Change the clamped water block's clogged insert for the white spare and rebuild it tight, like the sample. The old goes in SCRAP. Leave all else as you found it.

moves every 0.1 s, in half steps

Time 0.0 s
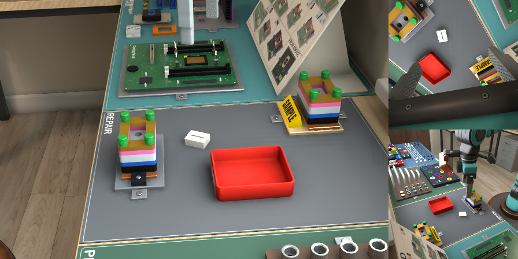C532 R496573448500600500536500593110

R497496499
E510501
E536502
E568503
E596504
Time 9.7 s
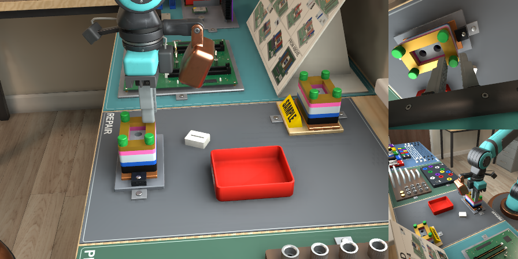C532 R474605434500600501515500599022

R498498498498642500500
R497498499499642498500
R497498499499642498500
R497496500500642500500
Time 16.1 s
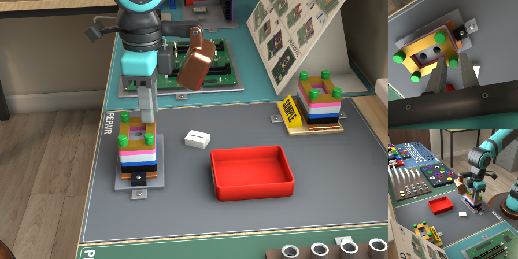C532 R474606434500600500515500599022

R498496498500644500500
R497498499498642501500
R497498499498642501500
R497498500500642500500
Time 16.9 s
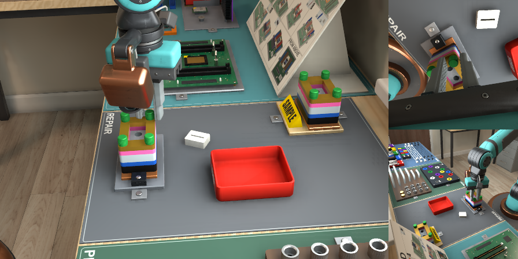C532 R474606434500600500595500468022

R498496498500636500500
R497496499500598500500
hold
hold
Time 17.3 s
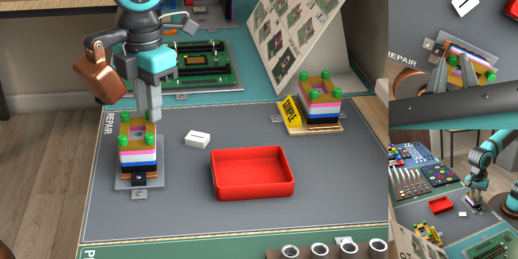C532 R473605434500600500566500425022

hold
R498498499500502500500
hold
hold
hold
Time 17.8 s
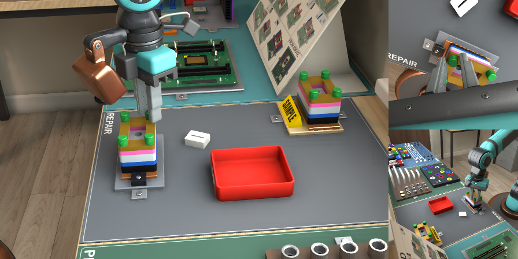C532 R474606434500600500565500424022

R497498500500454500478
R497498500500408500500
R499498499500372500500
R497498500500362500500
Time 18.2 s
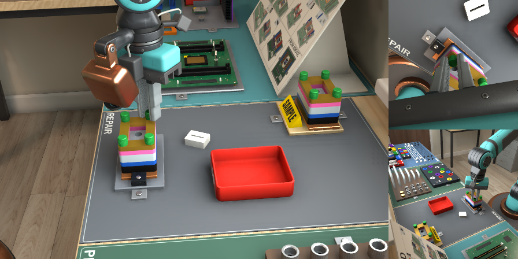C532 R474606434500600500585500447014

R497498499500358500500
R498498499500358500500
R498498500500358500500
R496498499500358500500
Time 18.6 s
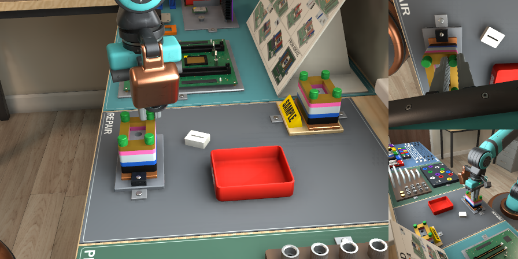C532 R474605434500600500594500534014

R496498499500356500500
R496498500500356500500
R496498499500356500500
R497498499500358500500
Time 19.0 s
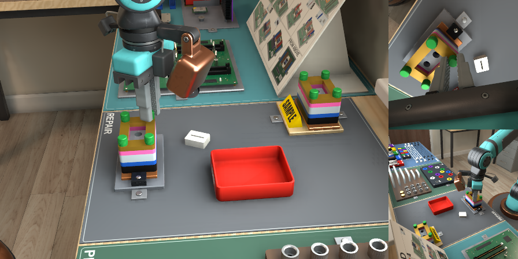C532 R474605434500600500538500592014

R496498500500358500500
R496498499500358500500
R496498498500358500500
R496498499500358500500
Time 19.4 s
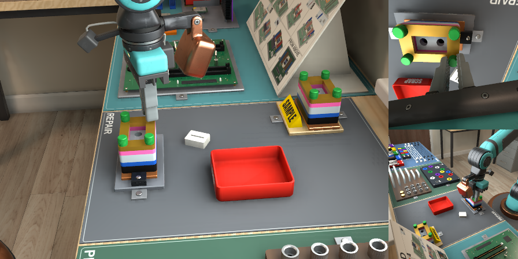C532 R474605434500600500468500595014

R496498498500358500500
R497498498499358502500
R496498498499356501500
R496498498501356502500
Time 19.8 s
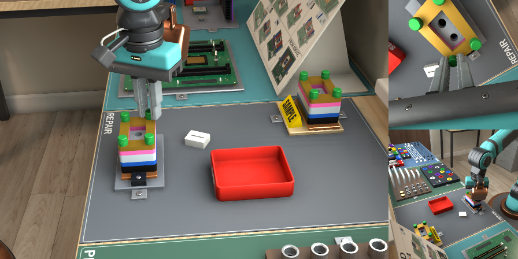C532 R474605434500600500405500532014

R497498497501356502500
R496498496500358502500
R496498498500358500500
R497498497500358500500
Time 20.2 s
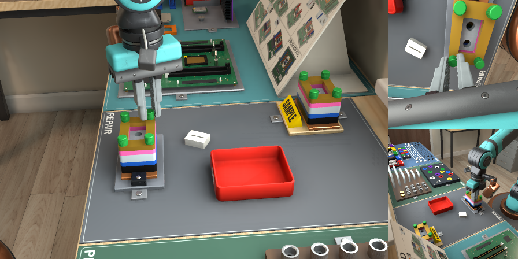C532 R474605434500600500412500452014

R497498496500358500500
R497498497498366499500
R498498497499402498500
hold
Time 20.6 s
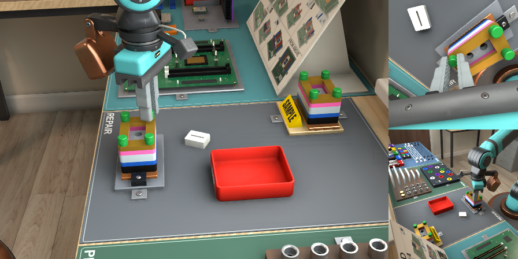C532 R474605434500600500469500405014

hold
hold
hold
hold
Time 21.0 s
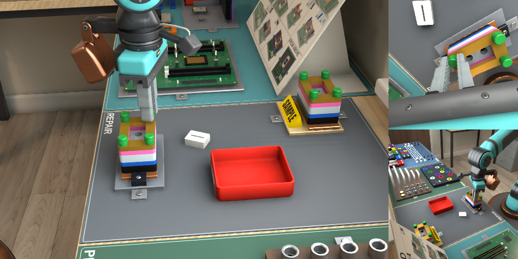C532 R474605434500600500477500403014

R498498499498546500510
R498498499498592500508
R498498499500628500500
R497498499500640500500
